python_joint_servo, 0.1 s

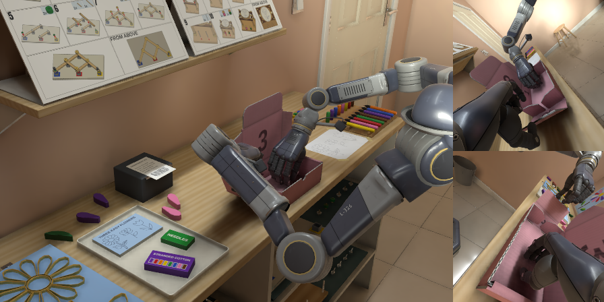R joints 34 79 -100 78 111 -50 -57, 500 -43 17, 5 2 -100, 2 100 2, 21, tips 16 30 123, 21 64 124, 4 69 125, -12 69 122, -27 72 109. L joints 46 50 -49 81 89 -90 -68, 504 163 100, 13 -27 -95, -6 96 -28, 29, tips 16 -16 107, 16 -78 108, 6 -44 74, -10 -40 66, -22 -39 59. Torso joints 536. Base. Camera -114 1087 727, 54 -72 -44, -80 -60 2
right.servo_j([0.590, 1.371, -1.745, 1.370, 1.930, -0.878, -0.987])
right.gripper.move(0.021)
right.move_thumb(0.016, 0.030, 0.123)
right.move_index(0.021, 0.064, 0.124)
right.move_middle(0.004, 0.069, 0.125)
right.move_ring(-0.012, 0.069, 0.122)
right.move_little(-0.027, 0.072, 0.109)
left.servo_j([0.804, 0.873, -0.858, 1.421, 1.555, -1.575, -1.190])
left.gripper.move(0.029)
left.move_thumb(0.016, -0.016, 0.107)
left.move_index(0.016, -0.078, 0.108)
left.move_middle(0.006, -0.044, 0.074)
left.move_ring(-0.010, -0.040, 0.066)
left.move_little(-0.022, -0.039, 0.059)
torso.move(0.536)
base.move(0.000, 0.000, 0.000)

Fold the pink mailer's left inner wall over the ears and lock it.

right.servo_j([0.588, 1.350, -1.767, 1.350, 1.912, -0.874, -1.006])
right.gripper.move(0.042)
right.move_thumb(0.015, 0.013, 0.126)
right.move_index(0.021, 0.071, 0.127)
left.servo_j([0.763, 0.885, -0.852, 1.449, 1.573, -1.541, -1.124])
left.move_thumb(0.016, -0.016, 0.106)
left.move_little(-0.021, -0.039, 0.060)
